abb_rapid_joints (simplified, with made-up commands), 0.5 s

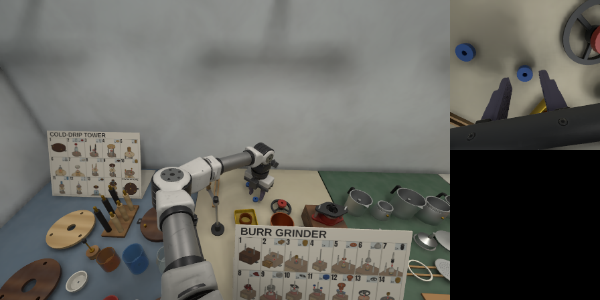R joints -31 86 101 80 92 78 -14, 820 -93 822, 0 0 -100, -60 -80 0, 40. Torso joints 670. Base. Camera 257 6 1477, 80 5 -60, 6 -100 0
MoveAbsJ [-30.7,86.1,101.2,80.1,92.2,78.4,-13.6], v10, fine, tool0;
g_MoveTo 40.2;
Set_torso [670.5];
Set_base [0.0,0.0,0.0];

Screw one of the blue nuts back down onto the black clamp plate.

MoveAbsJ [-30.8,85.7,101.7,80.3,92.9,77.6,-16.4], v20, fine, tool0;
Set_base [-0.1,-0.1,0.0];
